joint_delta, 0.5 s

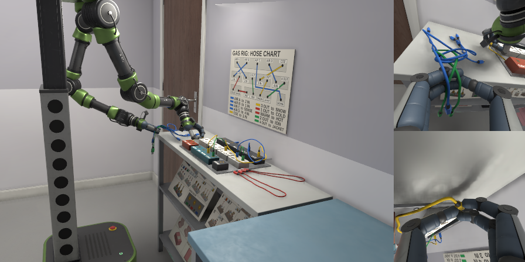R joints -25 21 60 -39 -98 4, 623 -128 877, 62 -33 -71, 70 65 30, 0, tips 0 -10 129, 12 12 131, -12 2 130. L joints -26 -26 94 114 -26 -6, 427 39 890, 90 -17 -40, -10 -98 19, 0, tips 0 3 129, 12 -2 131, -12 -3 130. Torso joints 744. Base. Camera -108 -1627 1334, 41 88 -24, 91 -41 3

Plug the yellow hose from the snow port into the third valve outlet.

R531483616562425493499t500505497i500495497m500498498 L500500500500501500500t500494496i500505497m500505497 B500500500
